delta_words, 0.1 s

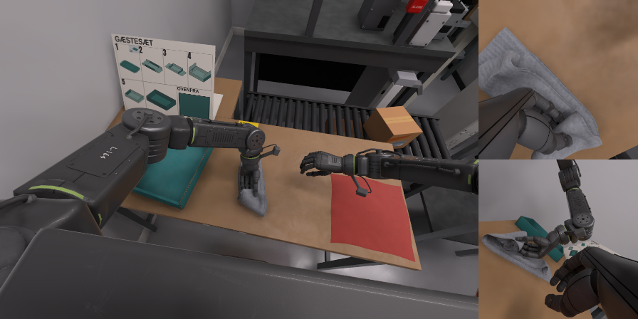R 224 591 304, -45 88 13, -85 -47 25, 12, tips 12 27 104, 18 51 105, 3 51 105, -11 52 102, -23 54 91. L 52 638 249, 5 42 -90, 2 -91 -42, 9, tips 13 -27 106, 18 -49 106, 3 -48 106, -11 -43 103, -23 -45 92. Base. Head 8 59. Camera 1472, 0 86 51, 100 0 0

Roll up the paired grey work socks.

R right 0 open 1t500500501i500500500m500500500r500500500l500500500 L up 2 away 2 tipaway 3 open 13t500506499i499492500m500490500r500485500l499486500 B500500500
